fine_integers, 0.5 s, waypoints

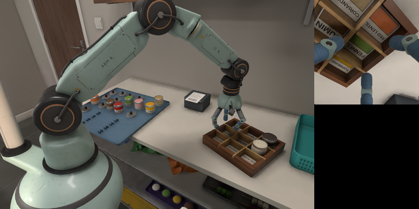R 410 -416 109, 2 0 -100, 30 95 0, 68, tips 0 -42 146, 36 21 146, -36 21 146. Base. Camera -316 -475 605, 77 41 -49, 44 -90 -6
41019,-41642,10904,4709,30907,27,6755,0,-4178,14621,3616,2085,14631,-3615,2099,14629,0,0,0

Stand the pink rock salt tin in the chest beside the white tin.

45666,-22912,10907,5372,30835,62,6809,0,-4204,14625,3610,2140,14637,-3652,2110,14634,-1,2,0
